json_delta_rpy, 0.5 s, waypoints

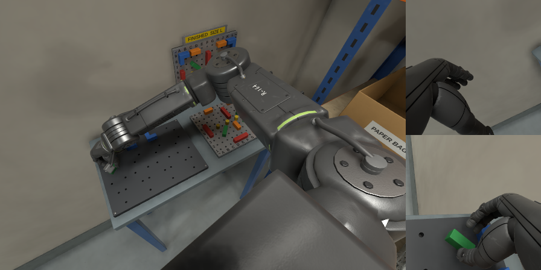R 529 -2 930, 0 0 -100, 80 60 0, 30, tips 12 18 104, 20 61 106, 5 61 105, -8 34 56, -18 33 50. L 460 221 1208, 0 0 -100, -100 0 0, 81, tips 13 10 103, 18 -89 104, 3 -90 105, -11 -90 102, -24 -88 86. Base. Head -38 53. Camera 112 -45 1479, 47 -38 -80, -62 -78 0

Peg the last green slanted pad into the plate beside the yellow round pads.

{"right": {"position": {"x": 0.2, "y": -1.5, "z": -13.9}, "grip": 0.24, "thumb": {"thumb_x": 0.0, "thumb_y": 5.0, "thumb_z": 0.0}, "index": {"index_x": 0.0, "index_y": -6.0, "index_z": 0.0}, "middle": {"middle_x": 0.0, "middle_y": -5.0, "middle_z": 0.0}, "ring": {"ring_x": 0.0, "ring_y": 0.1, "ring_z": -0.4}, "little": {"little_x": 0.2, "little_y": -0.2, "little_z": -0.6}}, "left": {"position": {"x": 0.1, "y": -0.1, "z": 0.0}, "rotation": {"roll": 0.1, "pitch": -0.1, "yaw": 0.0}}, "base": {"forward": -0.1, "left": -0.1, "turn_left": 0.0}}
